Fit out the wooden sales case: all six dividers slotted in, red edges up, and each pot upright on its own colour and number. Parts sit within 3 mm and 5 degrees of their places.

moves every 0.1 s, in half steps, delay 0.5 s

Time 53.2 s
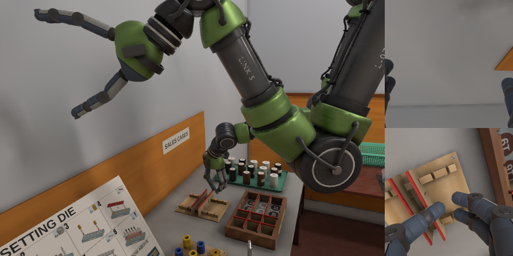C516 R516630477505600497579494439008t500487645i512512647m488512647e610550458 L454503352401513497513599500126t500575645i512426647m488426647e557548355

hold
hold
R493510483
R486522467
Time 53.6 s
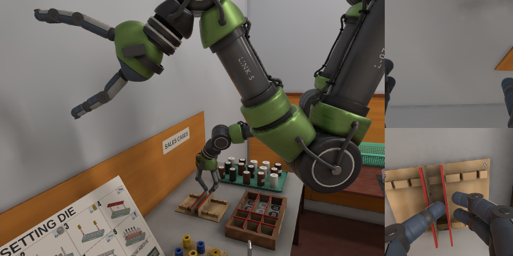C516 R511634482504600499589496454008t500487645i512512647m488512647e606548460 L454503352401513497513599500126t500575645i512426647m488426647e557548355

R484532463
R489534472
R494528485498498501500
R499522494t500504500i500496500m500496500
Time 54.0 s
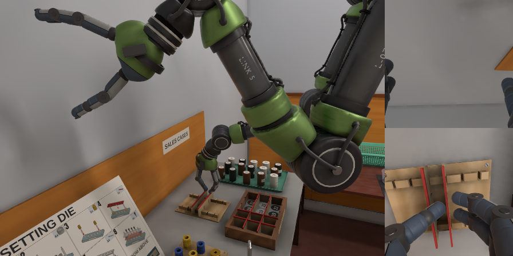C516 R511634481503600499589497454008t500487645i512512647m488512647e606548460 L454503352401513497513599500126t500575645i512426647m488426647e557548355

R502514499t500505500i500495500m500495500
R503508501i500495500m500495500
Rt500505500i500495500m500495500
Rt500503499i500498499m500498499
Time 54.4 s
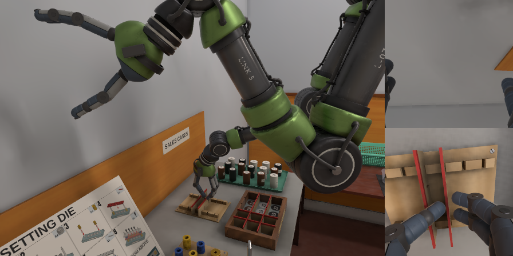C516 R508639476503600499589496454008t500487645i512512647m488512647e601546459 L454503352401513497513599500126t500575645i512426647m488426647e557548355

Rt500508496i500493497m500494497
Rt500513492i500489494m500489494
Rt500515492i500488494m500488494
hold
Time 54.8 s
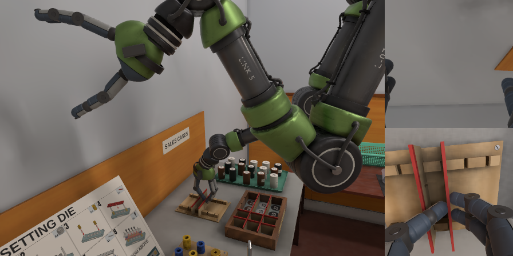C516 R508641476503600498589497455000t500491646i512508647m488508647e600546459 L454503352401513497513599500126t500575645i512426647m488426647e557548355

Rm500489495
hold
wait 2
R504484500
R504468500
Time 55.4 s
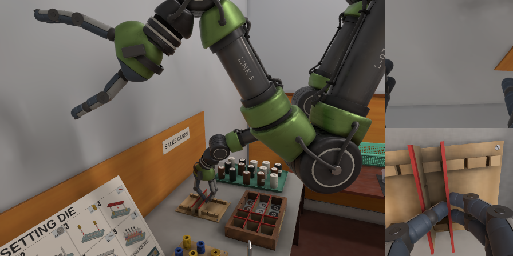C516 R508641476503600498589496455000t500492644i512507646m488507646e600546459 L454503352401513497513599500126t500575645i512426647m488426647e557548355

R504444500500502500500
R508426498500506500500
R527414491502522499500
R548412484501542497500
R569430475501560497500
R578456472499570498500
